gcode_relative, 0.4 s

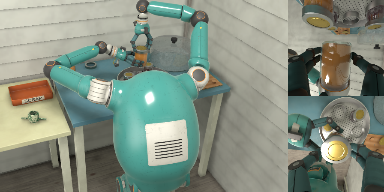R 451 -49 274, 0 -1 -100, 33 -94 1, 68, tips 0 -43 145, 12 42 146, -12 42 147. L 452 -45 198, -11 -93 -35, 99 -12 0, 70, tips 0 44 145, 12 -42 146, -12 -43 146. Base. Camera -1161 400 1058, 80 -24 -55, -25 -97 5

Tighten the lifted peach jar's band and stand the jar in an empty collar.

T1 G91 G1 X-0.4 Y-0.4 Z0.0 A0.0 B0.0 C0.0 S53.5
T2 G91 G1 X1.0 Y18.1 Z3.9 A0.0 B0.0 C0.0 S88.8
T2 M100 (thumb) 0.0 12.0 0.1
T2 M100 (index) 0.0 -12.7 -0.1
T2 M100 (middle) 0.0 -13.0 0.0
